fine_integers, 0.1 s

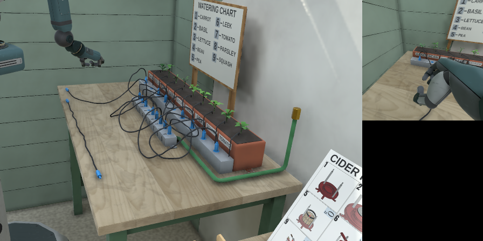R 549 -21 990, 41 42 -81, 71 -70 0, 10, tips 17 29 106, 17 65 108, 6 43 74. Base. Camera -662 -1162 1427, 81 43 -39, 49 -87 6
54936,-2063,99036,-25635,-10653,-8333,994,1719,2915,10600,1749,6500,10764,602,4318,7393,0,0,0

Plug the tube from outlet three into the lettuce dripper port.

55153,4578,97090,-24666,-12677,-7199,1022,1771,2868,10671,1742,6457,10756,568,4336,7440,-4,0,-2
